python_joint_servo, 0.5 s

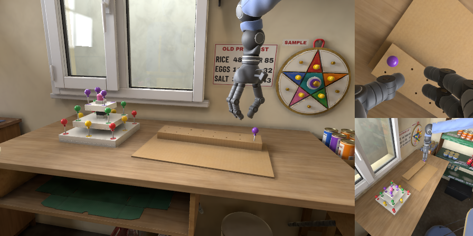R joints 119 60 -133 91 -73 15 -1, 747 -598 997, -2 1 -100, -48 88 2, 28, tips 0 -26 177, 15 25 178, -15 24 178. Torso joints 740. Base. Camera -104 -498 1196, 95 17 -26, 19 -98 2
arm.servo_j([2.080, 1.046, -2.319, 1.592, -1.278, 0.255, -0.012])
arm.gripper.move(0.028)
arm.move_thumb(0.000, -0.026, 0.177)
arm.move_index(0.015, 0.025, 0.178)
arm.move_middle(-0.015, 0.024, 0.178)
torso.move(0.740)
base.move(0.000, 0.000, 0.000)

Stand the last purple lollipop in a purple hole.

arm.servo_j([2.035, 1.056, -2.326, 1.493, -1.256, 0.250, -0.109])
arm.move_index(0.015, 0.025, 0.179)
